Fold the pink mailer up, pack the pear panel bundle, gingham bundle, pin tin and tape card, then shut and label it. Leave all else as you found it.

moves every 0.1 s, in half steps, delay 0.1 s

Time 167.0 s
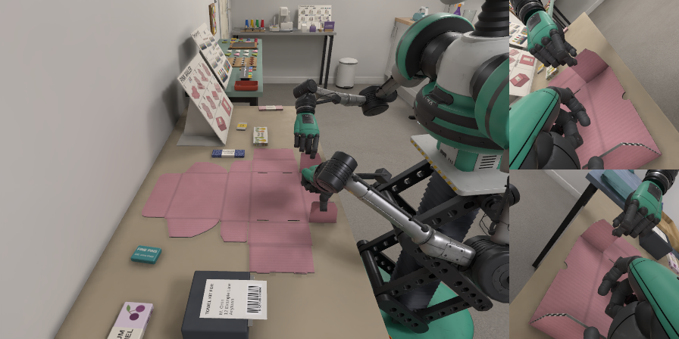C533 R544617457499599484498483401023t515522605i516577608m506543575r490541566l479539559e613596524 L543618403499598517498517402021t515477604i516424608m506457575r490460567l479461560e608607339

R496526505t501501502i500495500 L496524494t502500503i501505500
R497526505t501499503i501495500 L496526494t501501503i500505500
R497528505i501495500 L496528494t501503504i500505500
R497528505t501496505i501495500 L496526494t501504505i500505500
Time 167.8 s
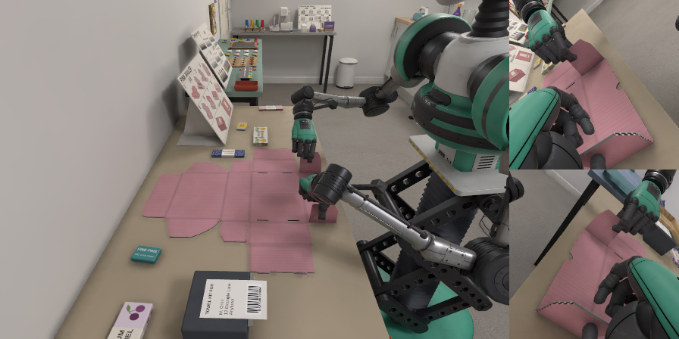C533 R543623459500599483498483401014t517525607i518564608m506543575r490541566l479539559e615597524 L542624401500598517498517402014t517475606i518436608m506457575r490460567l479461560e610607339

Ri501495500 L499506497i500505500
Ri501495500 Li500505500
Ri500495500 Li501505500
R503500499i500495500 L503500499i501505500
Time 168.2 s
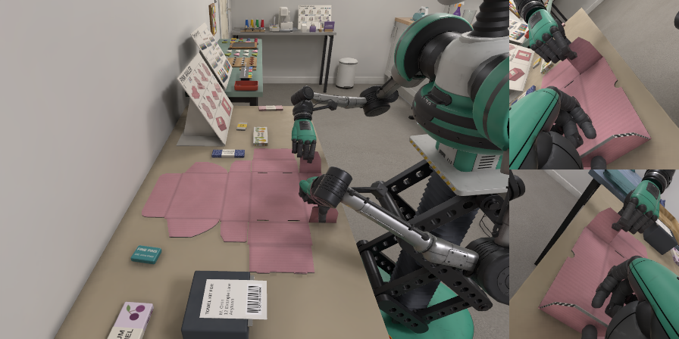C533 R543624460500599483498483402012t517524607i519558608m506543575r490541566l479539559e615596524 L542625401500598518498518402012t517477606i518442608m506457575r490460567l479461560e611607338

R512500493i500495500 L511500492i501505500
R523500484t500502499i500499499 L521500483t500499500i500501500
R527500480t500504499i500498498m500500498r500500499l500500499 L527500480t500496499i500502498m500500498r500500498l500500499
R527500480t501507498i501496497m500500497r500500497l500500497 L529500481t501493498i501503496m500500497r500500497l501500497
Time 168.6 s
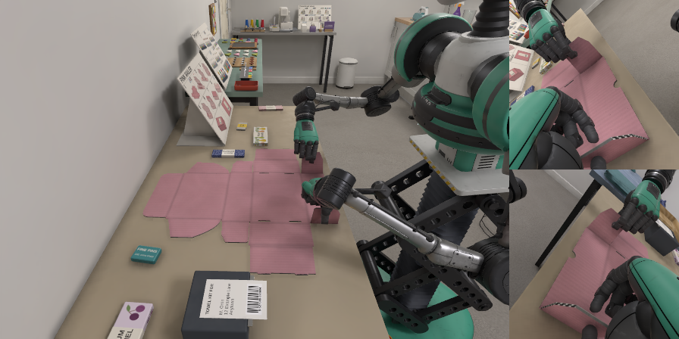C533 R546624458500599483498483401009t517524607i519553608m506543575r490541566l479539559e617597525 L544625399500598517498517402010t517477606i519447608m506457575r490460567l479461560e613607337

R527500480t501508497i501494496m500500497 L526500481t501492497i501505496m500500497
R525500481m500500497r500500497 L524500482t501495498m500500497r500500497l501499497
R517498488t501506498i501495498m500500497r500500497l501501498 L516500490t501494499i501505499m500500497r500500497l501500497
Rt500505499m500500497l501501498 L506500496m500500497r500500497
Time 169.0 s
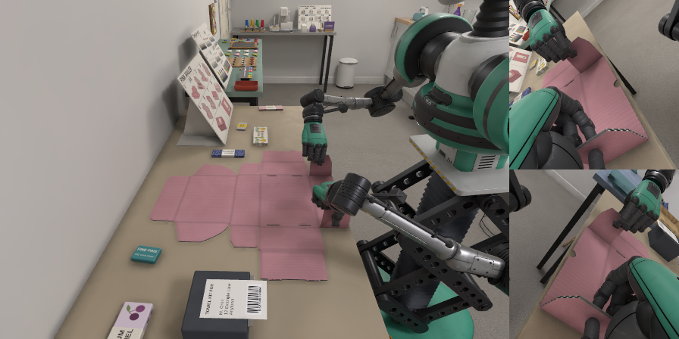C533 R551624454499599483498483401000t518532605i520549604m506543571r490541563l479539556e620597525 L550624395500598518498518402000t518469604i520451604m506457571r490460563l479461557e620606334

R501500498t500506498i500496500m500500497r500500497l500501498 Lt500494499i500504500m500500497r500500497l500500498
Rm500500497r500500497l500500498 Lt500493497i500505498m500500497r500500497l500500498
Ri501495498l500500498 Ll500500498
Rt500504497i501496498m500500498 Lt500496498i500504497m500500498
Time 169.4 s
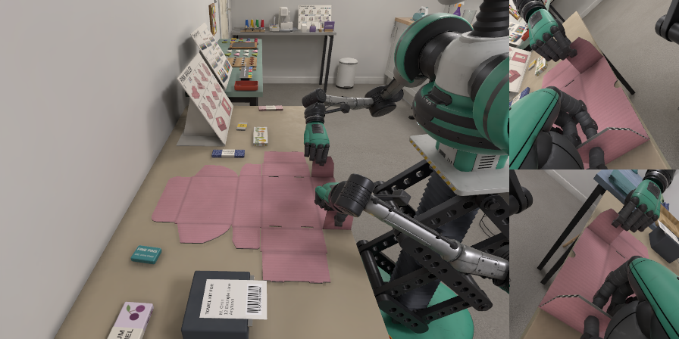C533 R552624454500599483498483401000t518534607i520548606m506545570r491541560l479540554e621597525 L551624394500598517498517402000t518467607i520453606m506455570r491460560l479460554e620606333

R500500496t500501499i500499499m500499500r500500501l500500501 L500500504t500499499i500502499m500501500r500500501l500500501
R499498493t500499500i500501500m500499501 L500500509t500501500i500500499
R500498491 L501498512t500502500i500499500
R501498489t500498500i500502501 L501498512t500503500i500498500
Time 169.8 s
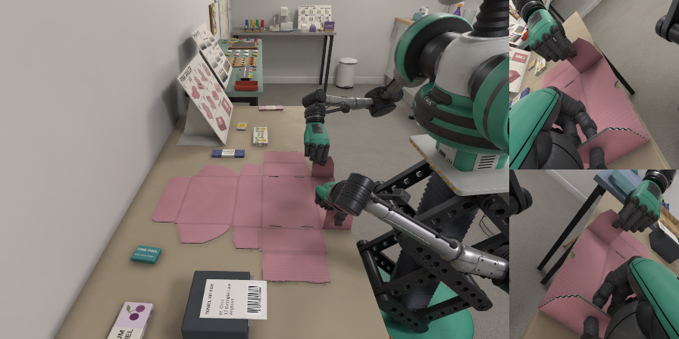C533 R552624453500599483498483401000t518533607i520548606m506545570r491540559l479540554e620597525 L551624395500599517498517402000t518467607i520453606m506455570r491460560l479461554e620606333

R502498492t500498499i499503501 L502500510t500503500i500497501
R502498492t500495499i499508501r500500501l500500501 L500498509t500505500i500493501m500500501r500500501l500500501e501504512
R502498492t499489498i498516500m500499502r500500502l500500502 L500498509t499510499i499483501m500500502r500500502l500500502e499504511
R500496491t498483499i497519501m500499503 L501498507t498516499i497479501m500501504
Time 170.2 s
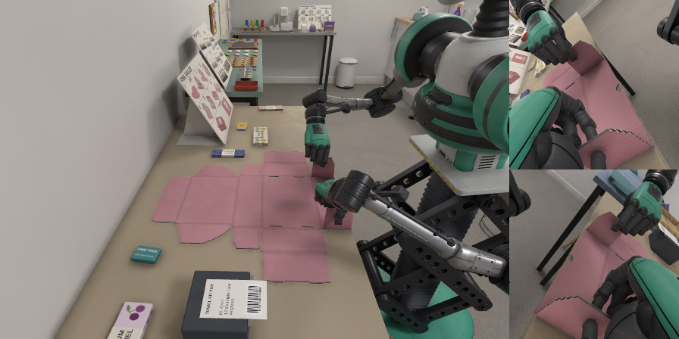C533 R552623451500599483498483401006t518528607i519554607m506544570r491540560l479540555e620597524 L551624397500598518498518402007t518473607i520447606m506456570r491460560l479461555e620606335

R500496491t496482504i497520501m500499503r500500502l500500502 L501498507t499520505i497479501r500500502l500500502
R500496491t496484503m500500502r499500502 L500496509t496517506i497487501r499500502l500500502
R502498492t496490503l500500502 L500498509i498494500m500500501
R501498489497500501500t497495501r500500502 L501498512502500501500t495505502r500500502l500500502
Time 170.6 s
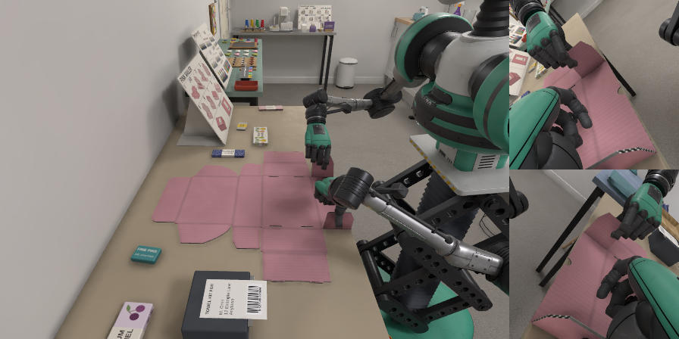C533 R552623449500599483498483401035t515509610i516575608m506543573r490540563l478540557e619598523 L551623398500598518498518402037t516493611i517425608m506457574r491460563l478461557e619607336

R500496476487500500500t498500502r500500502 L501494525511500501500t496500501r500500502
R500496458478500501500t499502501r500500502l500500501e509522471 L503494541522500499500t497498501r500500502
R499502455473500501500t500504502e515526467 L501504545529500500500t499496501l501500501
R500512462471500500500t501504502r500500501l500499501 L500514538529500498500t501495501
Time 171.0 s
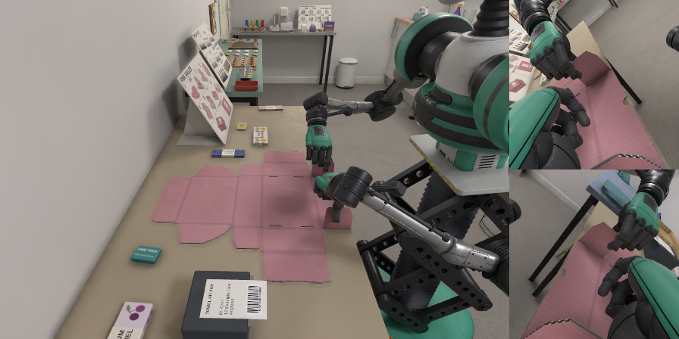C533 R552622442499596472498472404040t512505611i516577608m506544574r490540565l478540558e620602518 L552622405500596528498528404041t511496614i516423608m506456574r490460565l478461559e621609340

R500522471470500499500t501504502 L499522530529500498500t502495500
R499526475469500501500t501504501 L500526524530500501500t503495500
R501532478471502502500t501504500l501500500 L501532521530500501500t502495500
R501528483475502501500t501504500 L501530516527500499500t502496500
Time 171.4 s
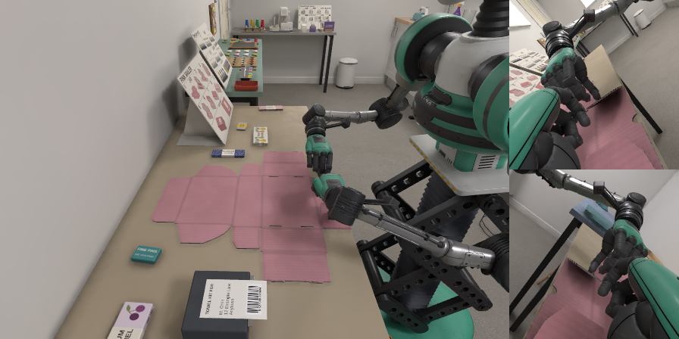C533 R552625436499589454498454411036t513509613i516577608m506544574r490540566l478539559e624605514 L552626412501589546498546411037t512492614i516423608m506456574r490460566l479461559e625610344

R500496491494500499500t501503499 L500496509507500499500
R499464497514498498500 L501466503485500499500
R496440503524500500500t501500500 L498442499476500500500t502500500
R500434504526500501500 L499434497473500501500t501500500e463494485
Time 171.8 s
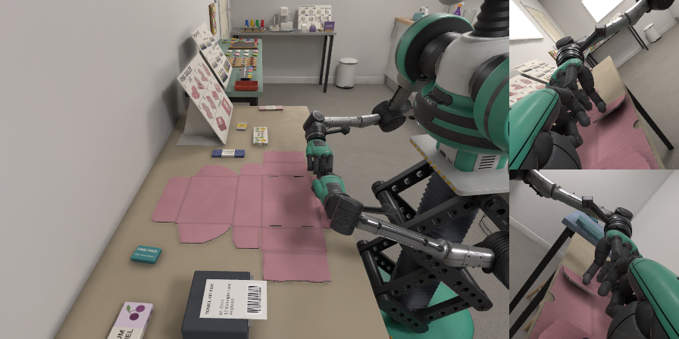C533 R552625434499586450498450414032t514513612i516577608m506544574r490540566l479540559e625606512 L552625414501586550498550414033t514488614i516423608m506456574r490460566l479461559e625611346

R502434505527500499500t501499500 L502434496473500501500t500501500e456494490
R500438504525500499500t501499500 L502438496476500500500
R499462502t501500498 L499462497485500499500t500501499
R500486500504500500500t501502496 L500486500t500499497i500499500
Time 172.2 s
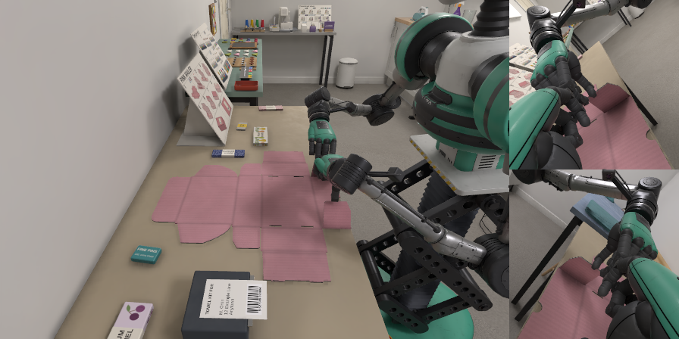C533 R552611435499595467498467406032t515512612i516576608m506544574r490540566l479540559e615602517 L552612412500594533498533406033t515488614i516424608m506456574r490460566l479461559e616609343

R501498498t501503495 Lt501497495
Rt501504496i500502500 Lt501496495
Lt501496496i500498500
Ri500502499
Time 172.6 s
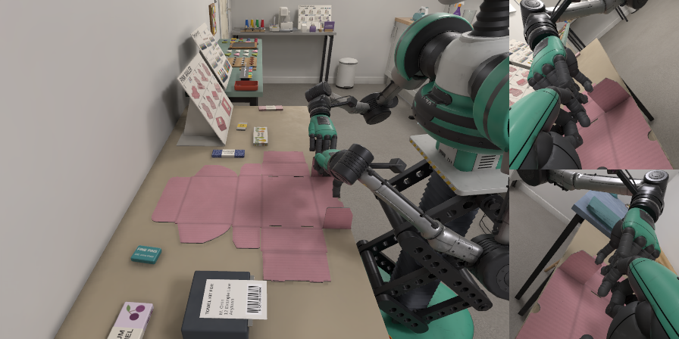C533 R552609436499595469498469405029t516515608i516576608m506544574r490540566l479540559e614601517 L552610412501595531498531405031t516486609i516424608m506456574r490460566l479461559e614609342

hold
R492500503 L491500496i500498500
R461494526504500500500 L458494476496500500500
R428488550509500500500 L425488453491500500500
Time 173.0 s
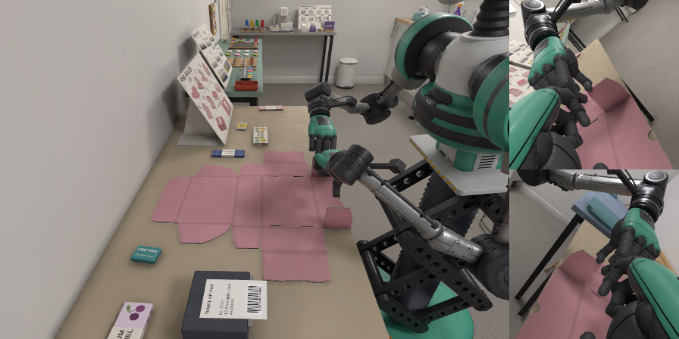C533 R552609436499595469498469405028t516517607i516577607m506544574r490540566l479540559e613601517 L551610412501595531498531405029t516483607i516423608m506456574r490460566l479461559e614609342

R412488560512500499500i500499501 L409486444488502501500i500501500
R409488561512500499500 L407486443488502501500
R413488563511500501500 L410486442489500499500
R416490562511502501500 L412488443491500500500
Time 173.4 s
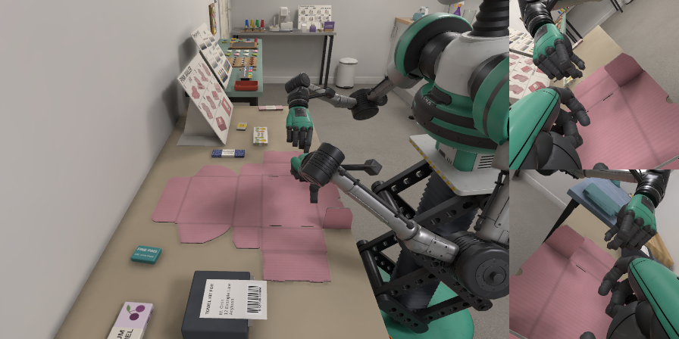C533 R535607448500597476498476403028t517517607i516577608m506544574r490540566l479540559e601596518 L533608401501597524497524403029t516483607i516423608m506456574r490460566l479461559e598604340

R415500559509502500500 L413498446492500503500
R416514556506500501500 L415512447493500501500
R419530555504500502500 L416530449
R421544551 L418544453
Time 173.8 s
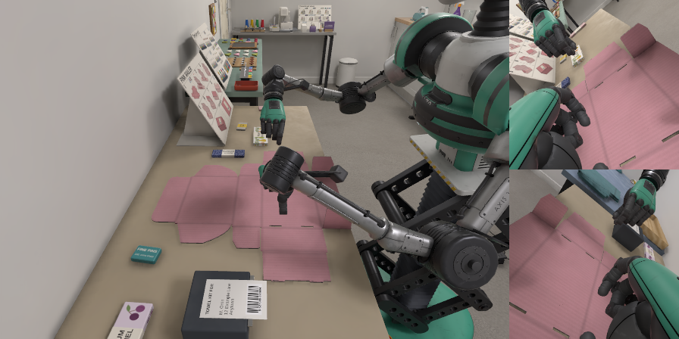C533 R516607461500598481497481402028t517517607i516577608m506544574r490540566l479540559e589590517 L514608389501598518497518402029t516483607i516423608m506456574r490460566l479461559e584595339

R430554546 L427554459
R443566537 L438564467
R465582519 L462582482498498504500
R485592504 L484592497
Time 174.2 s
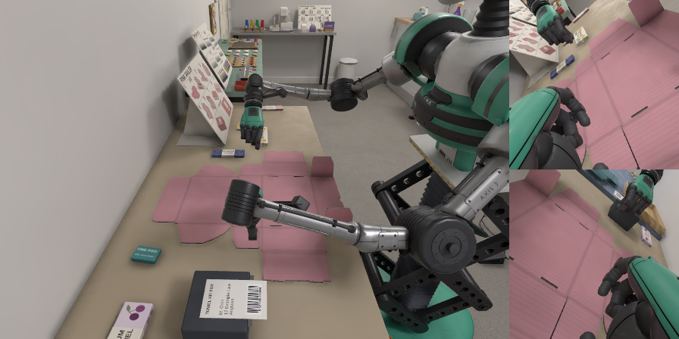C533 R501618471500598481497481402028t516517607i516577608m506544574r490540566l479540559e580586512 L498619380502598518497518402029t516483607i516423608m506456574r490460566l479461559e574588341

R497580496504500502500 L498582504
R501556494 L502558505
R502528496 L502530505
R501510498
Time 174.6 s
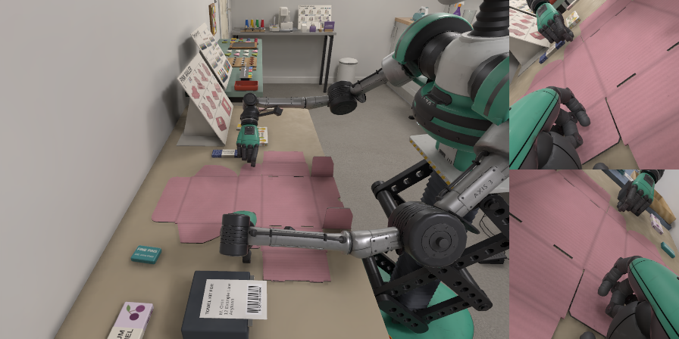C533 R499635471500598482497483402028t517517607i516577608m506544574r490540566l479540559e578587508 L496635380501598517497517402029t516483607i516423608m506456574r490460566l479461559e574589344

Rt500499500
hold
R502508496 L501506503
R501508487 L500506513
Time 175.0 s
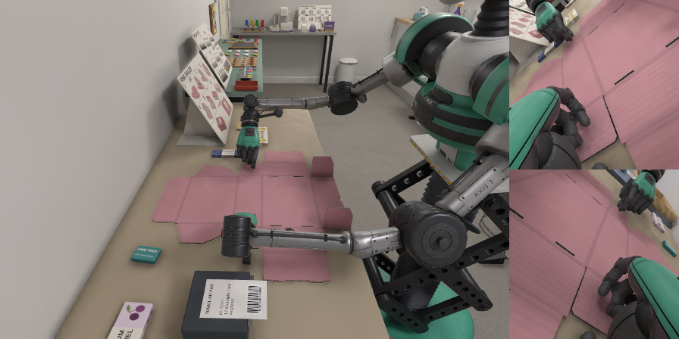C533 R499635471499599483497483401028t516518606i516577608m506544574r490540566l479540559e578587507 L496636380500599517497517401028t516483607i516423608m506456574r490460566l479461559e574589345

R499508478 L501506522
R500508476 L500506524
R500508480 L500506518
R501508487 L501506512
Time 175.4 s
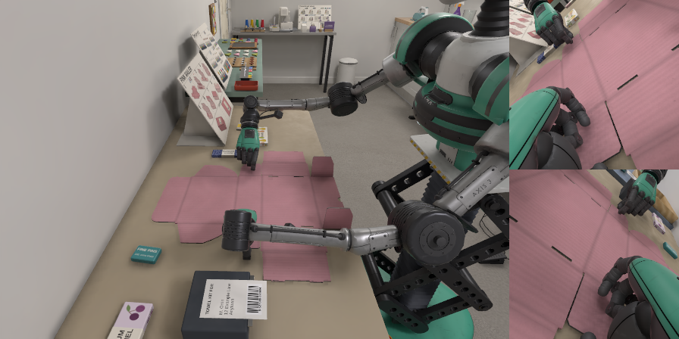C533 R499635468499599484497484401028t516517606i516577608m506544574r490540566l479540559e578588506 L496636384500599517497517401028t516483607i516423608m506456574r490460566l479461559e574590346

Lt501500500
hold
Lt501499499
R501508494 L501504507
R502500492 L501496507
R502490490t500501500 L502486510
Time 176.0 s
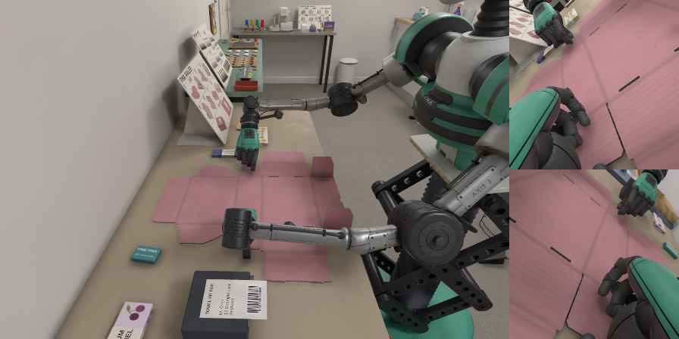C533 R499635467499599484497484401030t516516607i516577608m506544574r490540566l479540559e578588506 L496636384500599516497516401029t516484607i516423608m506456574r490460566l479461559e574590346

R501480489 L501476512t500498499
R501470487t499503499 L502470514
R501466485t499504498 L501466516t499497498
R500466480t499505498 L501466521t499496498
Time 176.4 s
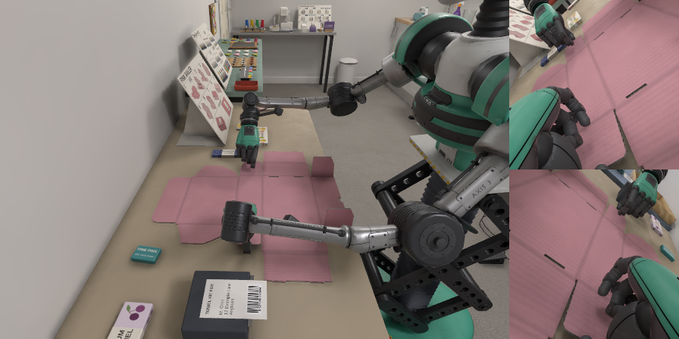C533 R499631467499599484497484401032t517514608i516577608m506544574r490540566l479540559e578588507 L496631385500599517498517401030t517485607i516423608m506456574r490460566l479461559e574590345

R499466473t499506497 L502468528
R501468465t498506497 L502470534t498496498
R502470459t498506497 L503472541t498496498
R501476452t498505498 L503476546t498496498
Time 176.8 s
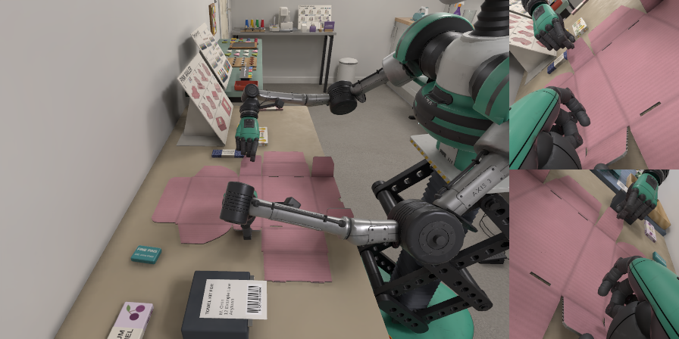C533 R499622463499599484497484401029t517516607i516577608m506544574r490540566l479540559e578587507 L497623389499599516498516401029t517484607i516423608m506456574r490460566l479461559e574589346

R499488446t498504498 L500488551
R499502442496500498500 L500500557505502498500
R499516437488500503500t499499500 L500514562513502501500
R497528437480500506500 L499528564520502505500t500503501
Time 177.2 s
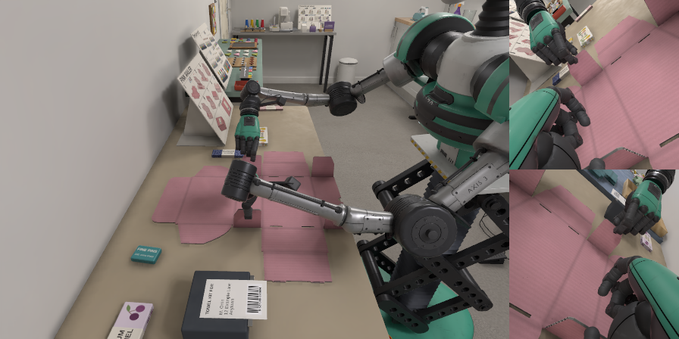C533 R499617452498598482497482402022t515523604i516577608m506544574r490540566l479540559e576587504 L497618399499598519497519402023t515478604i516423608m506456574r490460566l479461559e572589349

R497538445472498507500t500493503 L500538557526500506500t500506502
R495530454467498509500t501494502 L499532548532500506500t500506502
R502522463468498511500t501495502 L504520535533502509500t500504501
R507524470468498511500 L507524528532502511500e514512507
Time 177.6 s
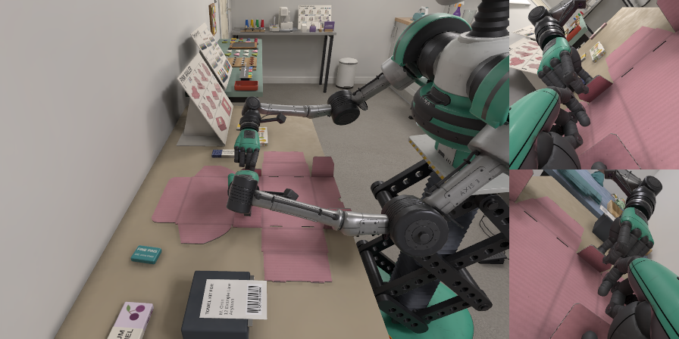C533 R497623440492593463500463407028t515518606i516577608m506544574r490540566l479540559e578592498 L497624411495593537495537407028t515483606i516423608m506456574r490460566l479461559e575595355

R505532476466498511500 L505532522532502511500t501502500e510508498
R502530481472498507500t501499500 L503530517528502507500e503504499
R500496491495500502500 L499496506506502501500e499498493
R497454501517500497500 L498456499484500497500t501500500
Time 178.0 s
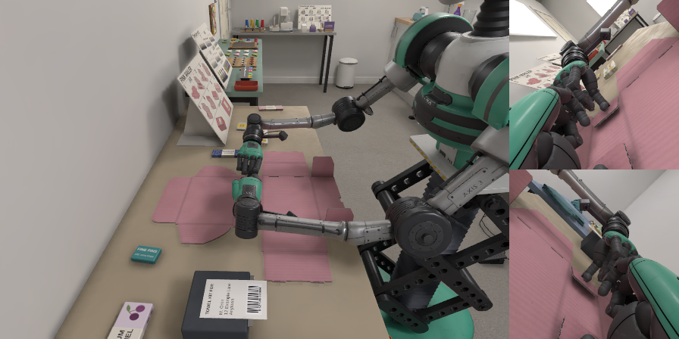C533 R498628435487583445504445416030t516515607i516577608m506544574r490540566l479540559e581596493 L498629416491583555491555417030t516485607i516423608m506456574r490460566l479461559e578596356

R498436504525502494500t501501499 L499436497476498495500
R500434504526502492500 L501434498474496494500t500499500
R500434504526502492500t500502500 L499434497474496494500
R498440504523504493500t499501500 L499442497476498495500
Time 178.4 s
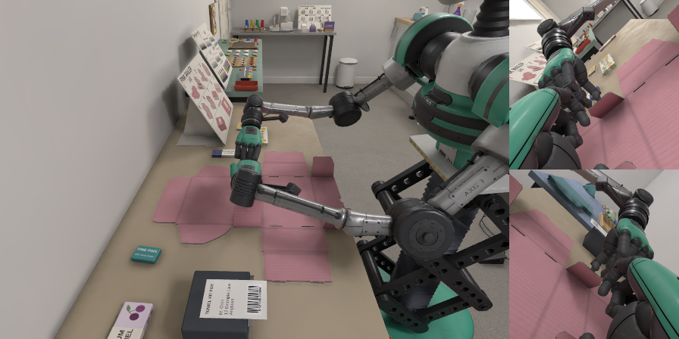C533 R498616437491592461501461408029t517516607i516577608m506544574r490540566l479540559e579593497 L498616415492592540494539408029t516484607i516423608m506456574r490460566l479461559e575594352

R499466502515502496500 L499464497486500496500
L500488500495500497500
R501500498
Li500499500
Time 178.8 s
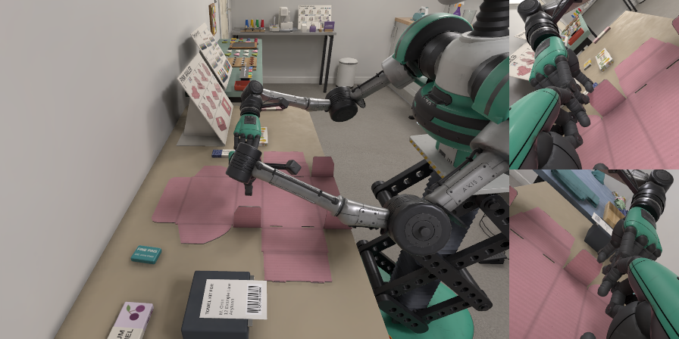C533 R498610437492595470499469405028t516517607i516576608m506544574r490540566l479540559e576590498 L497610414494595531495531405029t516484607i516424608m506456574r490460566l479461559e572590351

hold
Ri500501500
hold
R506498510i500502499 L507498490
R524492542506500496500 L523492456495500497500
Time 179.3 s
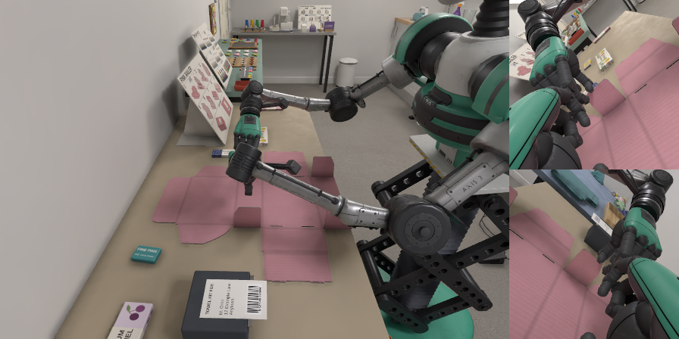C533 R498609437493595469499469405028t516517607i516576608m506544574r490540566l479540559e576590498 L497610414494595531495531405029t516484607i516424608m506456574r490460566l479461559e572590351

R539486576511500494500i500501500 L537486420489500495500
R546482590511500494500i500499501 L543482408487500494500
R548484591511500494500 L544484406487500494500
R546492590512500493500i500499500 L542490407487500494500
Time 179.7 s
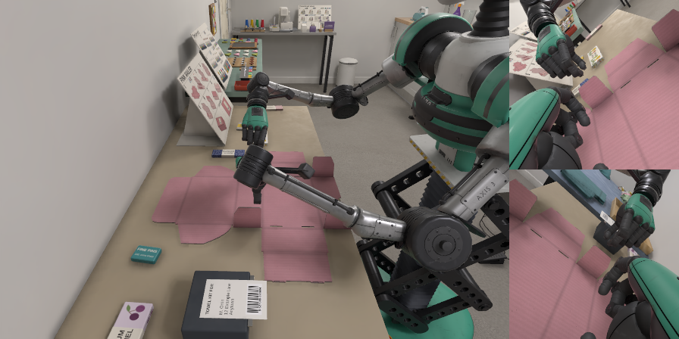C533 R505607451495597475498475403029t516517607i516578608m506544574r490540566l479540559e581590507 L504608400497597525496525403029t516484607i516423608m506456574r490460566l479461559e577591341

R544500589510500494500 L542500407489500495500
R544514589507498494500 L541514409494500495500
R544528589 L540528410
R542538588 L540538410
